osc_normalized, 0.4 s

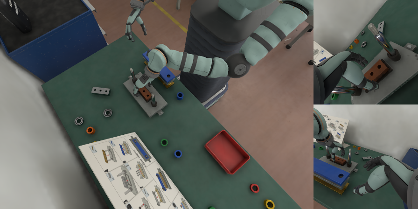R 430 -177 965, 8 57 -82, 100 -1 9, 59, tips 12 3 105, 20 75 105, 6 75 105. L 561 28 879, 0 0 -100, -100 -1 0, 59, tips 13 -3 105, 20 -75 106, 5 -75 106. Base. Camera 693 358 1560, -18 -31 -93, -80 60 -5

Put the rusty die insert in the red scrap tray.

[0.000, 0.000, 0.000, 0.000, 0.000, 0.000, -0.48, 0.000, 0.000, 0.000, 0.000, 0.000, 0.000, 0.000, 0.000, 0.000, -0.002, 0.004, -0.073, 0.000, 0.000, 0.000, -0.32, 0.000, -0.009, 0.000, 0.000, 0.026, 0.000, 0.000, 0.030, 0.000, 0.000, 0.000, 0.000]
